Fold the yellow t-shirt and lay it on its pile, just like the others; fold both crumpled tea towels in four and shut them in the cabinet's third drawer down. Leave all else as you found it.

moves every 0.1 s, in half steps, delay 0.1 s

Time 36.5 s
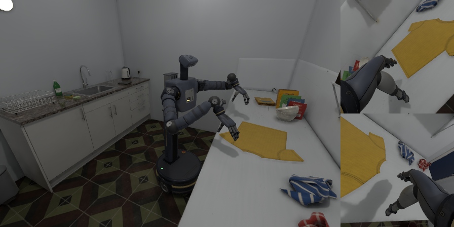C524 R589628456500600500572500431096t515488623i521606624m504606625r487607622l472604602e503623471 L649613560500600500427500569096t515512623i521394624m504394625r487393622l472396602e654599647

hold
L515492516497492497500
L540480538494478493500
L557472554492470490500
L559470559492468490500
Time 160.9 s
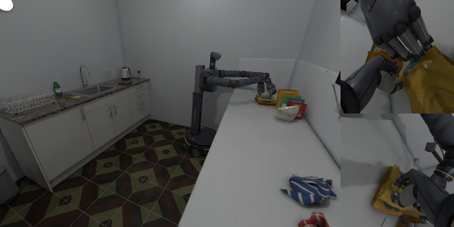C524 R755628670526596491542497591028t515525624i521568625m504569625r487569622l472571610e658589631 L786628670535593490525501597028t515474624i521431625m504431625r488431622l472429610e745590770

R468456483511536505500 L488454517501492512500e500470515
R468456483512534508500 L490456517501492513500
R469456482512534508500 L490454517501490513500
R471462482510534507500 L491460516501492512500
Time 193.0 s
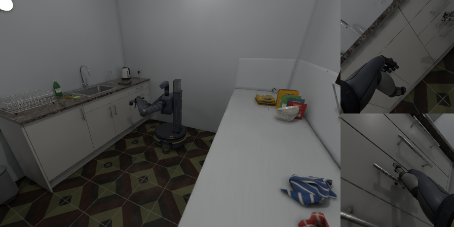C524 R361758954417537541467407517000t564596580i521574626m505584611r487576622l476537555e471715928 L364703779473594519568533435060t515491624i521416625m504415625r488415622l472413610e417689680

R502518501
R500522500i500496499
R500524500i500492499
R501522498i500486498
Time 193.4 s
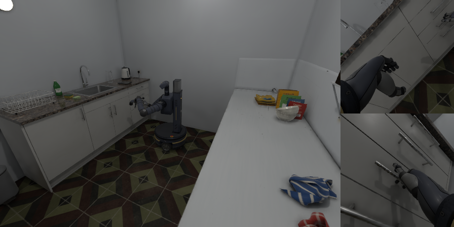C524 R361760954417536542468407517000t564596580i521580625m505584611r487576622l476537555e470717927 L364703778473594520568533435060t515491624i521416625m504415625r488415622l472413610e417689680

Rr500499499 L499502502
Rr500498499
Rr500497499
R503518497
R505510498
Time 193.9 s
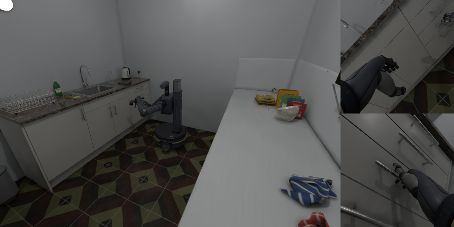C524 R361760954417536542468407517000t564596580i522578625m505584611r487575621l476537555e470717927 L364703778473594520568533435060t515491624i521416625m504415625r488415622l472413610e417689680

R506500496r501498501
R511500494
R515504491r500500501
R520506489r499502500
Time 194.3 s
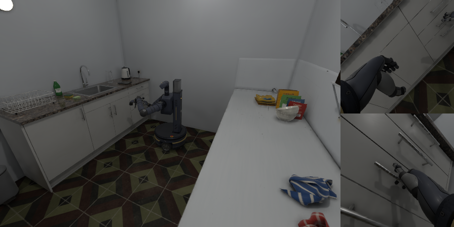C524 R362759953417537541467407517000t564596580i522575625m505584611r488574622l476537555e472715928 L364703779473594519568533435060t515491624i521416625m504415625r488415622l472413610e417689680

R521508488r499503500
R523512488r499503499
R524512487
R526512485r500496498
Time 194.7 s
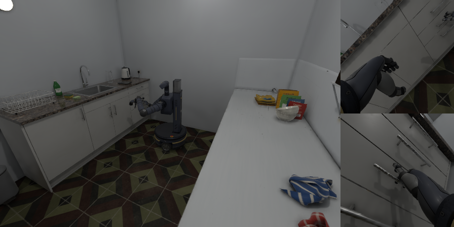C524 R364759952417538541467407518000t564596580i522579625m505587612r487581622l476537555e474715929 L364703779473594519568533435060t515491624i521416625m504415625r488415622l472413610e417689680

R529514484r501490498
R532514483r501487498
R534516482
R537516481e517498506
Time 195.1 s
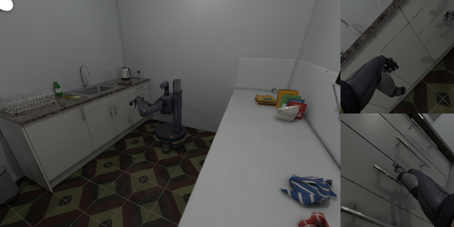C524 R365758951417538541466408518000t564596580i522584626m505586611r486585623l476537555e475714930 L364703779473594519568533435060t515491624i521416625m504415625r488415622l472413610e418689680

R540518479
R546524477
R544520480
R540500479 L501498498
